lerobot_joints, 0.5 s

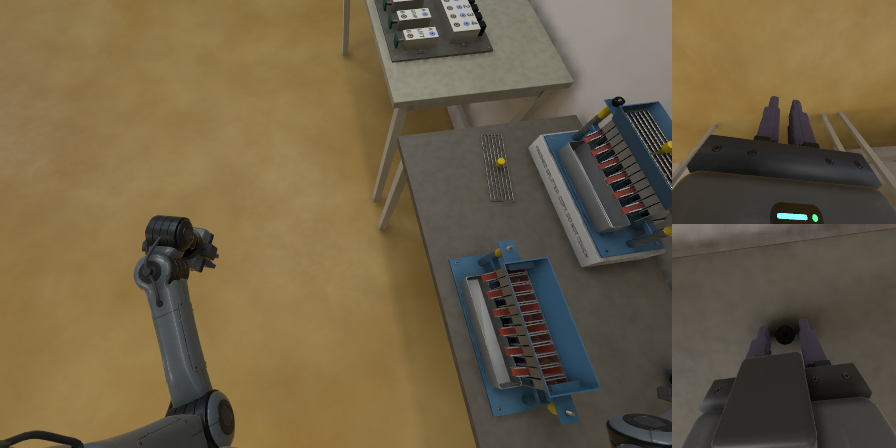R joints 20 34 73 34 8 -48 -18, 264 -855 20, 15 -37 -91, -92 -39 0, 42. L joints -4 -8 31 107 -28 -101 -95, 361 370 83, 0 0 -100, 100 0 0, 17. Torso joints 559. Base. Camera 215 9 866, 36 6 -93, 16 -99 0
{"right_j1.pos": 19.6, "right_j2.pos": 33.6, "right_j3.pos": 72.9, "right_j4.pos": 34.3, "right_j5.pos": 8.4, "right_j6.pos": -47.6, "right_j7.pos": -17.8, "right_grip.pos": 45, "left_j1.pos": -4.0, "left_j2.pos": -8.2, "left_j3.pos": 31.0, "left_j4.pos": 106.9, "left_j5.pos": -27.5, "left_j6.pos": -100.6, "left_j7.pos": -94.6, "left_grip.pos": 18, "t1.pos": 559.2, "forward.pos": 0.0, "left.pos": 0.0, "turn_left.pos": 0.0}

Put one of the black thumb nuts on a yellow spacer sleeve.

{"right_j1.pos": 21.1, "right_j2.pos": 33.5, "right_j3.pos": 75.0, "right_j4.pos": 34.1, "right_j5.pos": 11.2, "right_j6.pos": -47.0, "right_j7.pos": -22.3, "right_grip.pos": 25, "left_j1.pos": -4.0, "left_j2.pos": -8.2, "left_j3.pos": 31.0, "left_j4.pos": 106.9, "left_j5.pos": -27.5, "left_j6.pos": -100.7, "left_j7.pos": -94.7, "left_grip.pos": 18, "t1.pos": 558.9, "forward.pos": 0.1, "left.pos": 0.1, "turn_left.pos": 0.0}
